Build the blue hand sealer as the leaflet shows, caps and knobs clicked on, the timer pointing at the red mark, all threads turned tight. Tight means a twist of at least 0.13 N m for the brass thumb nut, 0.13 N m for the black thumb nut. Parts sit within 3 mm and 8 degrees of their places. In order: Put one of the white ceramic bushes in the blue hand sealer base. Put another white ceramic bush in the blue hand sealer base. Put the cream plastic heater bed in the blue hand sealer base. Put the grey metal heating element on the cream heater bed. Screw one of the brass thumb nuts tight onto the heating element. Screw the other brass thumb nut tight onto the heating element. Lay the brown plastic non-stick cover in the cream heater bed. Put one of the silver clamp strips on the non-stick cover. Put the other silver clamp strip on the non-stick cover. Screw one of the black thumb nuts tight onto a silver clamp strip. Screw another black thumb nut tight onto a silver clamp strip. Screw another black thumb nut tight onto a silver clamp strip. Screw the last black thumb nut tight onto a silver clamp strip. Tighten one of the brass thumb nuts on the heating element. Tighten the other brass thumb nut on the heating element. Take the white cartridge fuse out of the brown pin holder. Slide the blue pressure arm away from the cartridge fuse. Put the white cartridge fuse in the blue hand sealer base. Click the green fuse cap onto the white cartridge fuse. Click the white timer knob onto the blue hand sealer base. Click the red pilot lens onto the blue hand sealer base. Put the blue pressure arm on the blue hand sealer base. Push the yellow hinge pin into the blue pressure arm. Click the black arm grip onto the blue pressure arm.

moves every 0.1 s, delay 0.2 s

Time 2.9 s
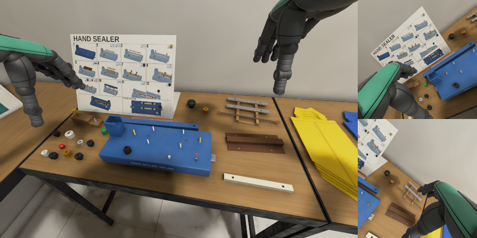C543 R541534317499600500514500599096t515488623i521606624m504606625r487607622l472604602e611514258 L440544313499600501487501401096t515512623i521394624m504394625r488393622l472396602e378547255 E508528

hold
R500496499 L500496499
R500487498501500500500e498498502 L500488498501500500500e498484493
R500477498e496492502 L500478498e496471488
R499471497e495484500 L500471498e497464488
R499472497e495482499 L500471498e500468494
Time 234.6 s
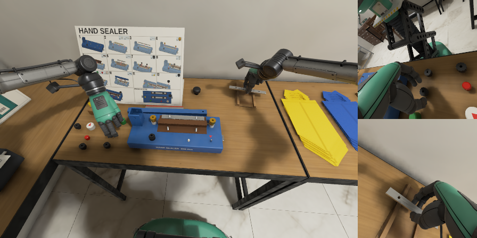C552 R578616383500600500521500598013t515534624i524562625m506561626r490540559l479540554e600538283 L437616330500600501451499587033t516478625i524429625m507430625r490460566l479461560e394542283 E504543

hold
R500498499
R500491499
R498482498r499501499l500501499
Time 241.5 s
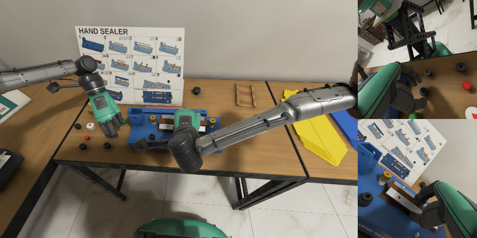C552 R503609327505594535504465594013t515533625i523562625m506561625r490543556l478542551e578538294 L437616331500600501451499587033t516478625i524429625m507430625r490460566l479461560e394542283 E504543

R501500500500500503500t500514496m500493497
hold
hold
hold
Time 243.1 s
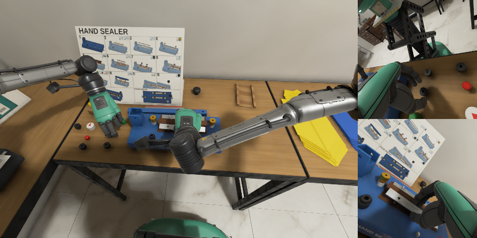C552 R503609327501594535506465594013t515533625i523561625m506561626r490543556l478542551e579539294 L437616331500600501451499587033t516478625i524429625m507430625r490460566l479461560e394542283 E504543

Rt500499500i500501500m500501500 L499508501
Rt500499500m500501500 L500509500t499496499i500502500m500502500
Rt500498500i500502500m500502500 L500508500t499494499i500504500m500504500
R500499500t500501500i499500500m500500499 L500506500i500504500m500504500
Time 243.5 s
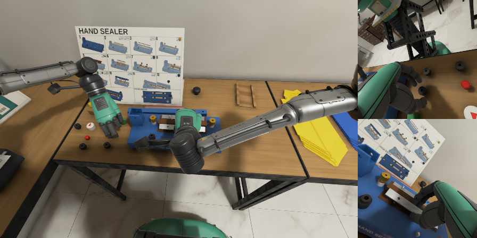C552 R503609327501594535506465594016t515531625i523562625m506562626r490543556l478542551e579539294 L437619331500600501451499587033t516477625i524429625m507430625r490460566l479461560e395543284 E504543

R501492500t500498500i500503500m500503500 Lt500496500i500504500m500504500
R502483500t500492499i500508500m500508500r500500503l501498502 Li500504500m500504500
R508469502499500500500t500493499i501506500m500507500r500499504l500499503e513480496 Lt500497500i500504500m500504500
R516459504498500500500r500497504l501498506e524472491 Lt500497500i500504500m500504500
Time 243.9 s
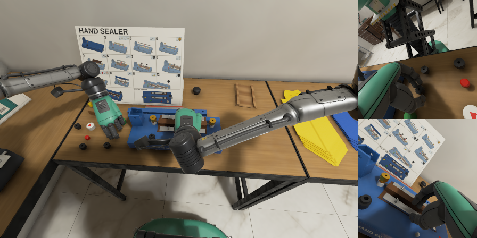C552 R504607327501594535506465594020t515530625i523564625m506564625r490543556l478542551e581537293 L437621331500600501451499587022t515471624i524434625m507435625r490460566l479461560e396544284 E504543

R532462508496500500500r500498505l500499504e539473481 Lt500497500i500504500m500504500
R545472511494500500500r500499505e550479471 Lt501500500i500500499m499500500
R553483514493500500500r500501503l500500502e554485464 L501499500t501492498i499503499m499503499r500500498l500500499
R556489515493499501500r500500502e549490459 L501497500t501483495i499506498m499506497r500500497l500500497
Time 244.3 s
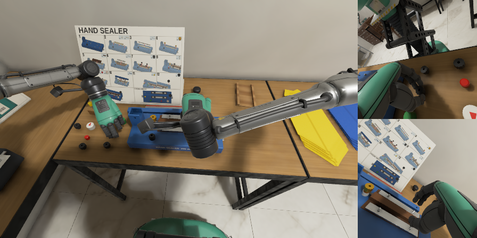C552 R516592330501596529507471595031t515524624i523569625m506570625r490540563l478540557e595527286 L437621331500600501451499587018t515471625i524438625m506438625r490460566l479461560e396544284 E504543

R556492515492500500500r500500502l500500502 L500493500t502479493i499509497m500509496l501500497
R556491515492500500500 L499489500t501482494i499510497r500500497
R556493515493500500500l501500501 L499490499t501482494i498512497m500510496r500500497l501499497
R557492515493500500500e527501461 L500490499
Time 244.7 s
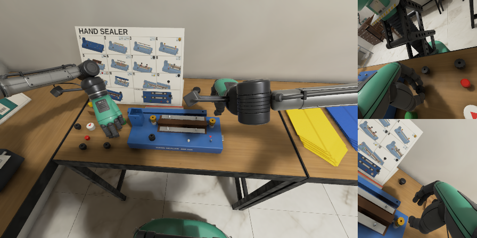C552 R536589335501598520506480598031t515524624i523569625m506570625r490540566l478540559e613525269 L437619331500600501451499587013t516467624i524437625m506439625r490460563l479461557e395543284 E504543

R557493515493500500500l501499501e520499466 Lm500509496r500500497l500500498
R556492515493500500500e515500471 L500498500t501481493r500500497l500500498
R554492515493500500500e511501477
R551494513493500500500e507501484 Lr500499498l500499498
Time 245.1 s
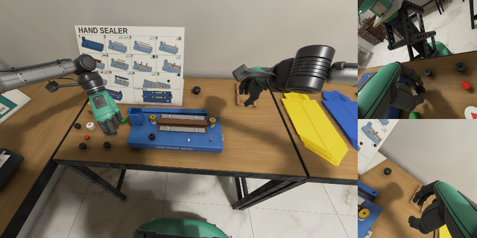C552 R560585341500600509506491599031t515524624i523569625m506570625r490540566l479539560e623524255 L437615330500600501451499587013t515467624i524438626m506440625r490460560l479461554e394542283 E504543

R539496509495500500500
R525496506497500499500
R511498503 Li498511496r499499499l500499499
hold
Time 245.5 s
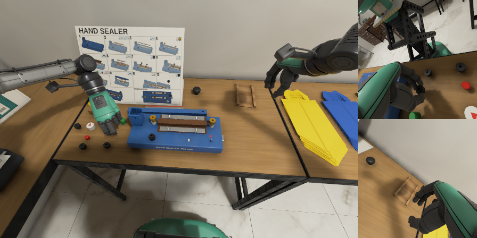C552 R578584345499600501506499600031t515524624i523569625m506570625r490540566l479539560e625525250 L437616331500600501451499587013t515467624i524438626m506440625r490459558l479460552e394542283 E504543

hold
R500500500500500500500 Lr500499499
hold
hold
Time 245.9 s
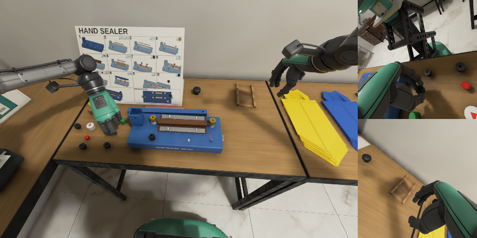C552 R580583346500600500506500600031t515524624i523569625m506570625r490540566l479539560e625525250 L437616331500600501451499587013t515467624i524438625m506440625r490458557l478459551e394542283 E504543

L500493500
L501484500500499500500
L504470501500498500500
L508460501500496500500e496485498
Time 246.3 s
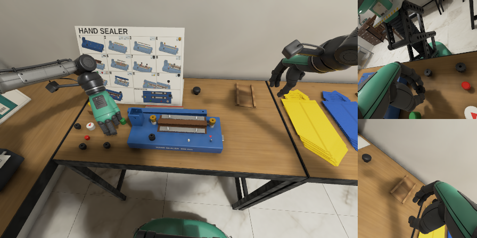C552 R580583346500600500506500600031t515524624i523569625m506570625r490540566l479539560e625525250 L437614331500600501451499587013t515467624i524438625m506440625r490458556l478459551e394542283 E504543

L516455503500492500500
L524458505500487500500
L531469507499484500500
L535482507499482500500
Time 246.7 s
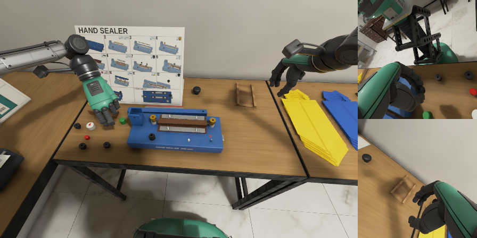C552 R580583346500600500506500600031t515524624i523569625m506570625r490540566l479539560e625525250 L442598332500600502443499582013t515467624i524438625m506440625r490458556l478459551e393536282 E504543

L536492508499481500500
L536498507499481499500e506498505
L536500507500481499500e506498505
L536500507500481499500e507498506
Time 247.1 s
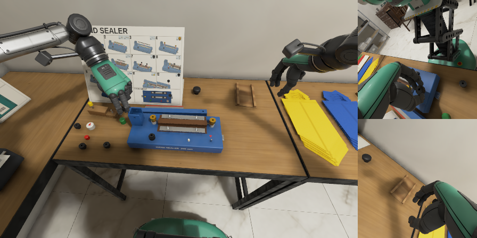C552 R580583346500600500506500600031t515524624i523569625m506570625r490540566l479539560e625525250 L456591335499600500424499565013t515467624i524438625m506440625r490458556l478459551e396535285 E504543

R500500499 L536501507500481499500
L536500508500481499500
L536500508500481499500
L536501508500481499500
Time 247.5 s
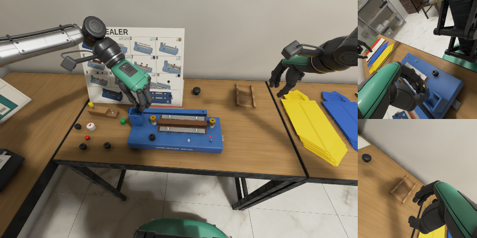C552 R580584346500600500506500600031t515524624i523569625m506570625r490540566l479539560e625525250 L471591338501600500409501542013t515467624i524439625m506440625r490458556l478459551e399535288 E504543

L536503507500481499500e510497508
L534508506500482500500
L524521505501488500500
L512532502501494500500
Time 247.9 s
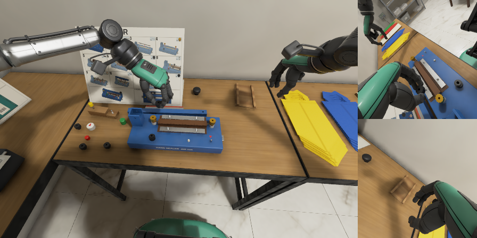C552 R580583346500600500506500600031t515524624i523569625m506570625r490540566l479539560e625525250 L486592342502600499401502516013t515467624i524439625m506440625r490458556l478459551e404534292 E504543

L503530501
L500519500
L500508500
L500503499
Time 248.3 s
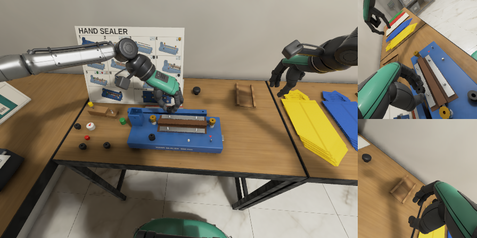C552 R580583346500600500506500600031t515524624i523569625m506570625r490540566l479539560e625525250 L491602343501600500400501508013t515467624i524439625m506440625r490458556l478459551e406539293 E504543

hold
hold
L498500500
L497501501t503481494i497512496m500508497r500499499
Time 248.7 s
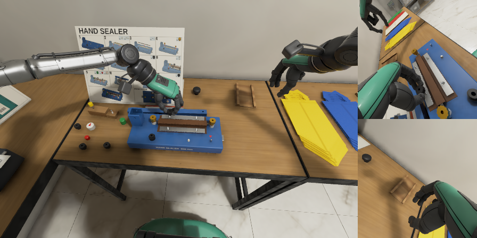C552 R580583346500600500506500600031t515524624i523569625m506570625r490540566l479539560e625525250 L491604343502600500400502508013t515467624i524439625m506440625r490458556l478459551e406539293 E504543

L498502501
L499504500
L500504500
L500504500e501499501
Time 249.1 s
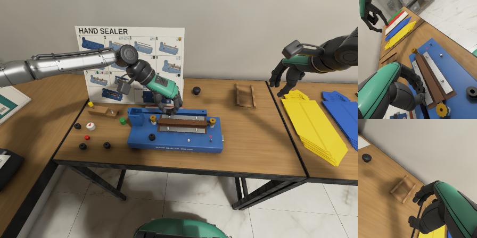C552 R580583346500600500506500600031t515524624i523569625m506570625r490540566l479539560e625525250 L490605343502600500400502508014t516468624i523438625m507440625r490457556l478459551e406540293 E504543

L500504500e501498501
L500504500t500481493
hold
hold
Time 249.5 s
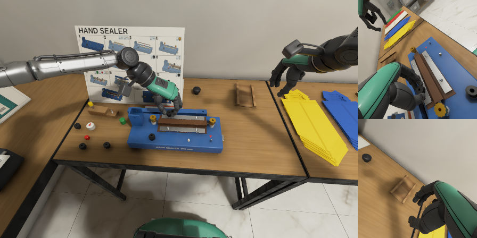C552 R580583346500600500506500600031t515524624i523569625m506570625r490540566l479539560e625525250 L490607343502600500400502508014t516468624i523438626m507440625r490457556l478459551e406539293 E504543

hold
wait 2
L500500500500523500500t500483494i499511496m499507497
L500500500501546500500t499485494i499510496m499506497
L501500499501557499500t499486495e547508522
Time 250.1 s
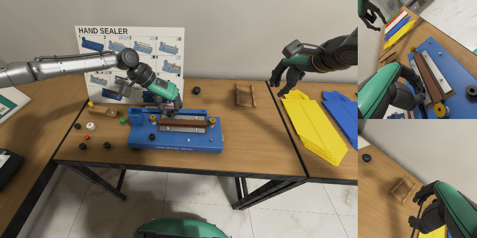C552 R580583346500600500506500600031t515524624i523569625m506570625r490540566l479539560e625525250 L490607343501600500402501519014t516467624i523438626m506439625r490457556l478459551e408541295 E504543

L501500499501558499500t499490497i499507498m500504499
L500500499501559500500t500496500i499502500m500501500
L500500499501555500500t501500500i500499500m500499500e555498513
L500499499501535501500t501501500i500498500m500499500
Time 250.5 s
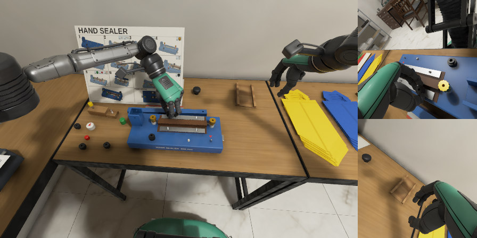C552 R580583346500600500506500600031t515524624i523569625m506570625r490540566l479539560e625525250 L491607342502600500447501585015t515468624i524438625m506439625r490457556l478459551e429544303 E504543

L500499500501514501500t501501500i500498500m500498500
hold
L500500500
L501500498
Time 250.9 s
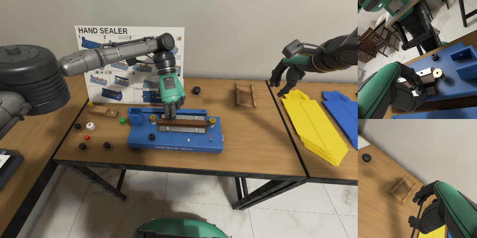C552 R580583346500600500506500600031t515524624i523569625m506570625r490540566l479539560e625525250 L491607342502600500476500597019t516470624i524436625m506437625r490457556l478459551e438542304 E504543

L503500492500500501500
L505500487501500502500
L512500494t499497499
L517500506t499491498
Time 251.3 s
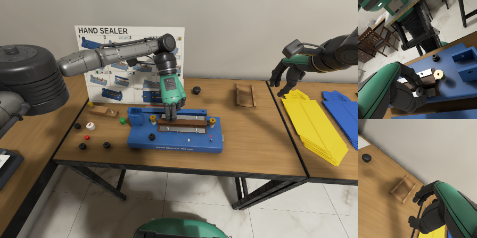C552 R580583345500600500506500600031t515524624i523569625m506570625r490540566l479539560e625525249 L491607340500600501476499597026t517477626i523436625m506437625r490457556l478459551e436542304 E504543

L513500514t498489497
L501500518t499492498r500500501
L487500514t499500500m500499500r500501502l501502503
L478500507t500502501r500502506l500502505
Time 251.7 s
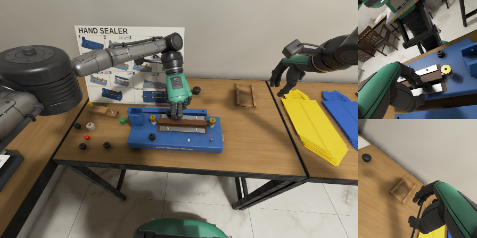C552 R580583346500600500506500600031t515524624i523569625m506570625r490540566l479539560e624525250 L495607345500600501476499597017t515468623i523436625m506437625r490457556l478459551e445543305 E504543

L472500498t500503501
L472501490i501511498r500501504l500500503e465494497
L481501485i500513497
L495501483i500505499m501509498
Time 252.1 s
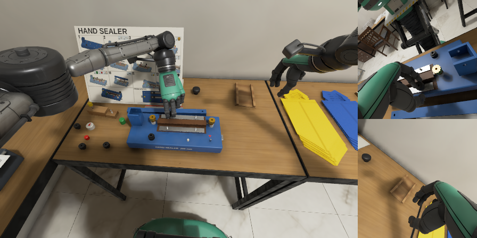C552 R580583346500600500506500600031t515524624i523569625m506570625r490540566l479539560e624525250 L487607344500600501476499597024t515470624i524433626m505429627r490459562l478461556e436543305 E504543

L512500485i499500500
L522499492i500498501m501501500r500500502l500500502
L526499503
L524500511i500499500m500499500r500500502
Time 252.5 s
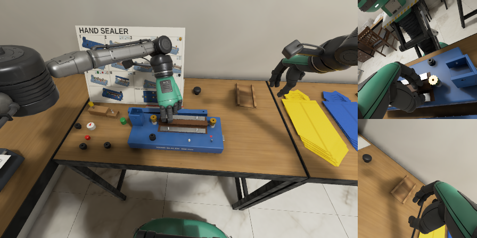C552 R580583346500600500506500600031t515524624i523569625m506570625r490540566l479539560e625525250 L490607339499600502476498597021t520473625i524437625m506437625r490459563l478461557e434542304 E504543

L516500516t489494499l501500501
L503499517t493493499
L488499514t499498500
L478500507r500501501e488496499
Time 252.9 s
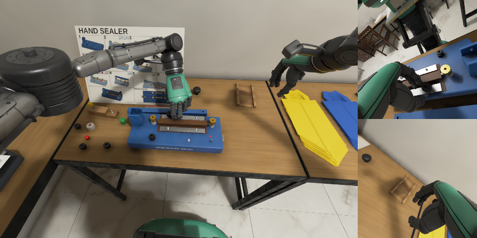C552 R580583346500600500506500600031t515524624i523569625m506570625r490540566l479539560e624525250 L495607345499600501476499597019t513470624i524436625m506436625r490459565l479461559e445544305 E504543

L471500498t502501500
L471501490i501510499
L481501485i500512498
L494501483i500504499m501508498
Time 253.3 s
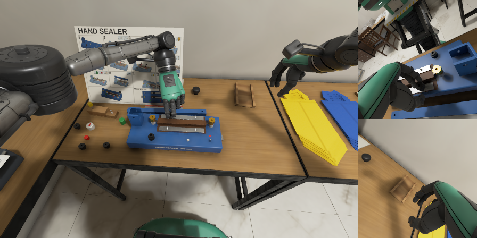C552 R580583346500600500506500600031t515524624i523569625m506570625r490540566l479539560e624525250 L487607344500600501476499597024t515470624i524434626m505429627r490460566l479461559e436542305 E504543

L512500486i499500500
L522499492m500501500
L526499502i500498500m500499500
L524499511e532499504
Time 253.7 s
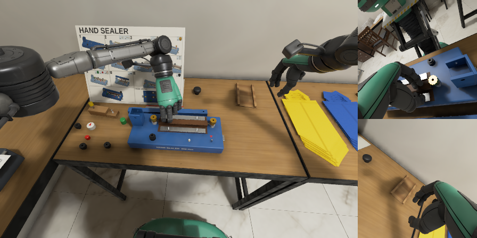C552 R580583346500600500506500600031t515524624i523569625m506570625r490540566l479539560e625525250 L490607339499600502476498597021t520473625i523437625m506437625r490460566l479461559e434543304 E504543

L517500516t490494499
L503499518t493492498
L487499514t499498500
L477499507t501500500l500500501
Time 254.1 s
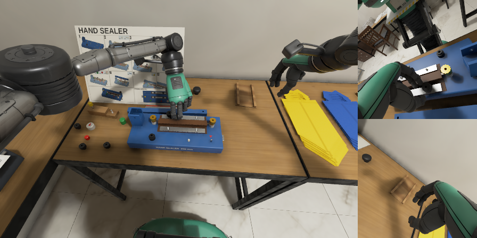C552 R580583346500600500506500600031t515524624i523569625m506570625r490540566l479539560e624525250 L495607345499600501476499597020t514471624i524436625m506435625r490460566l479461559e445543305 E504543

L471500498
L472501490i500511499
L481502485i499513498m501503499
L495501483i500504499m501509498e480496497
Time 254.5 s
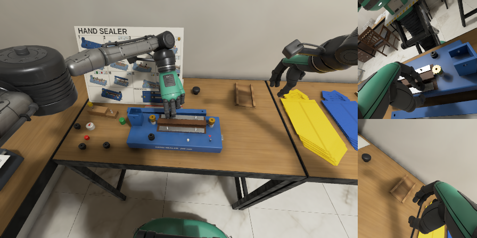C552 R580583346500600500506500600031t515524624i523569625m506570625r490540566l479539560e624525250 L487607344500600501476499597024t514470624i524433626m506428627r490460566l479461560e436543305 E504543

L512500486i500499500e498496500
L522499492m500501500
L526500502m500499500
L524500511
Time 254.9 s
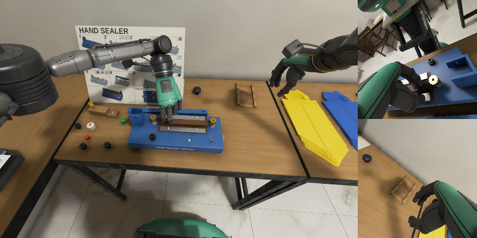C552 R580583346500600500506500600031t515524624i523569625m506570625r490540566l479539560e625525250 L490607339499600502476498597021t519473625i524436625m506437625r490460566l479461560e434542304 E504543

L516500516t490493499
L503499518t494493499
L488499514t499498500
L477500506t501500500
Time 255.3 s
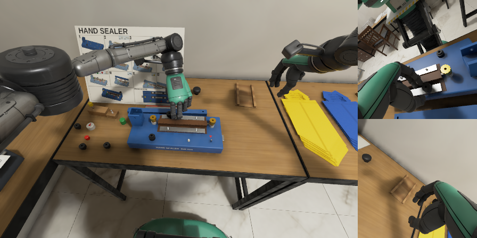C552 R580583346500600500506500600031t515524624i523569625m506570625r490540566l479539560e624525250 L495607346500600501476499597020t513470624i524434626m506436625r490460566l479461560e445543305 E504543

L471500497t502501500
L473501491i500511498e467495498
L490502492i499512498e483496498
L508502495i500504499m501508498e503499500
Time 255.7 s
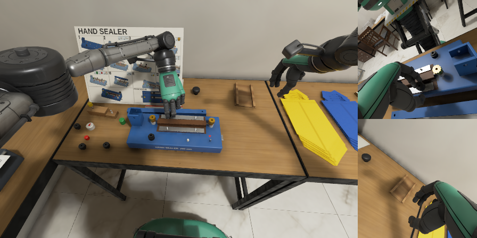C552 R580583346500600500506500600031t515524624i523569625m506570625r490540566l479539560e624525250 L488607344500600501476499597024t515470624i524434626m506429627r490460566l479461560e437543305 E504543

L514501497i500499500m500508498
Lm499507498
hold
Lm500503499
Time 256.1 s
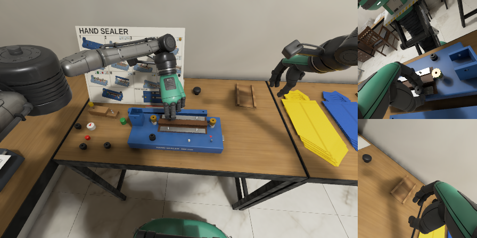C552 R580583346500600500506500600031t515524624i523569625m506570625r490540566l479539560e625525250 L491608342500600501476499597019t515470624i524436625m506437625r490460566l479461560e438543304 E504543

L500499499
L502499492
L505498487500500499500m500501500
L512498494m500498501
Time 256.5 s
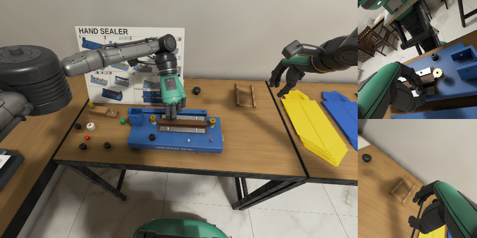C552 R580583346500600500506500600031t515524624i523569625m506570625r490540566l479539560e625525250 L491607341500600502476498597022t515475625i523436625m506439624r490460566l479461560e437542304 E504543

L517499506t500493499m500497501
L513500514t499490498
L501500518t500495499
L487500514t500499500m500499500
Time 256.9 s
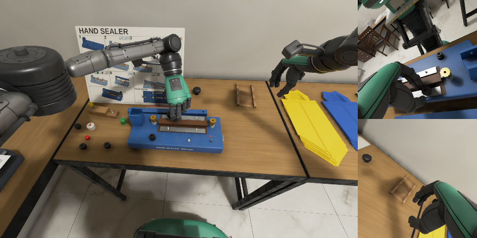C552 R580583346500600500506500600031t515524624i523569625m506570625r490540566l479539560e625525250 L496607343501600501476499597020t515471624i523436625m506436625r490460566l479461560e443543305 E504543

L478500507t500501500
L472500497e472495499
L472501490t500501500i501511498
L481501484i500514498
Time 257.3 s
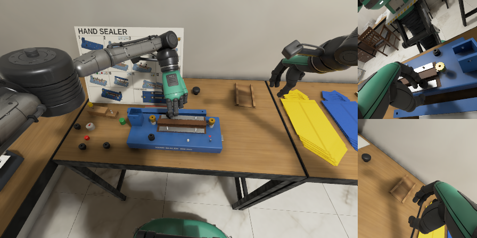C552 R580583346500600500506500600031t515524624i523569625m506570625r490540566l479539560e624525250 L490607346501600501476499597025t515470624i524426627m506433626r490460566l479461560e440543305 E504543

L494501483i500505500m501508498
L512500486i500500501
L522499492i500497501m500501500
L526499502i500498500
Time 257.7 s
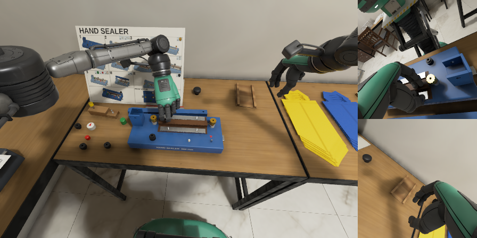C552 R580583346500600500506500600031t515524624i523569625m506570625r490540566l479539560e625525250 L488607339501600502476499597019t515471624i524438625m507436625r490460566l479461560e433542303 E504543

L524499511
L516500516t490493499
L503500517t495493499
L488499513t499498500
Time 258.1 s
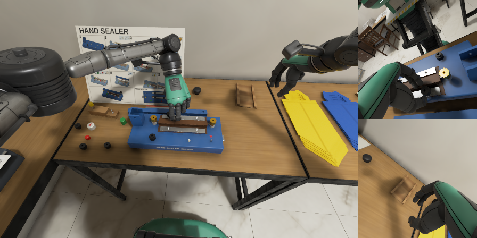C552 R580583346500600500506500600031t515524624i523569625m506570625r490540566l479539560e625525250 L496607343500600501476499597021t515472624i524436625m507436625r490460566l479461560e443544305 E504543

L477499507t501500500e488495500
L471500498
L472501491t501501500i500510498
L481501485i499512497
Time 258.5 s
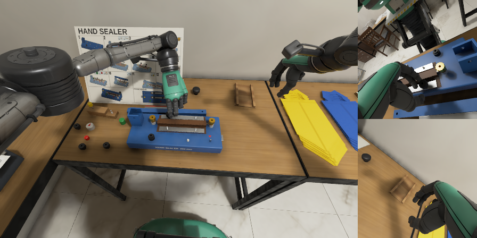C552 R580583346500600500506500600031t515524624i523569625m506570625r490540566l479539560e624525250 L490607345502600501476499597025t514470624i525427627m506434626r490460566l479461560e440543305 E504543

L494501483i499504499m501508498
L511500486i500500501
L522499492i500498501m500501500
L526499502m500499500
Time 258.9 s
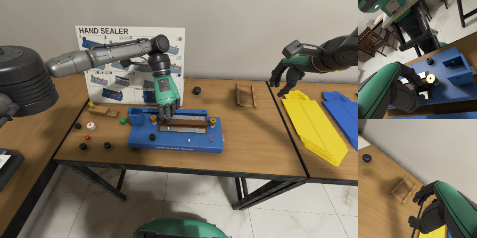C552 R580583346500600500506500600031t515524624i523569625m506570625r490540566l479539560e625525250 L488607339501600502476499597019t515470624i524437625m507436625r490460566l479461560e432542303 E504543

L525499511
L516500516t490493499
L503500517
L487499514t499498500e506497501
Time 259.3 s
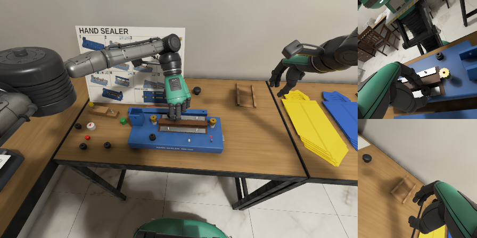C552 R580583346500600500506500600031t515524624i523569625m506570625r490540566l479539560e625525250 L496607343500600501476499597021t515472625i524436626m507436625r490460566l479461560e443544305 E504543

L477499507t501500500e489495500
L472500498e472495499
L472501490i501511498
L481502485i499513497
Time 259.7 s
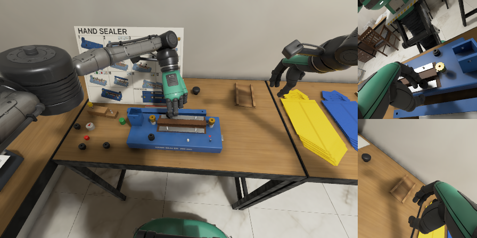C552 R580583346500600500506500600031t515524624i523569625m506570625r490540566l479539560e624525250 L489606345501600501476499597025t515470624i524430627m506430627r490460566l479461560e440542305 E504543

L494501484t500504500i500501499m500504498
L510500494i500496500
L517500506i500495501
L514500508m500499500
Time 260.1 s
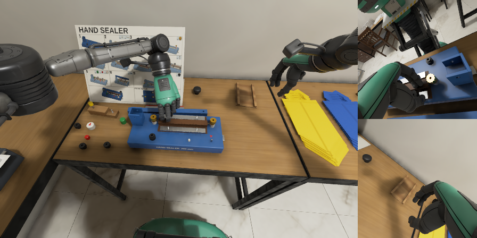C552 R580583345500600500506500600031t515524624i523569625m506570625r490540566l479539560e625525250 L488607340501600502476499597024t515473624i524435625m506434625r490460566l479461560e433542304 E504543

hold
hold
hold
L500499500
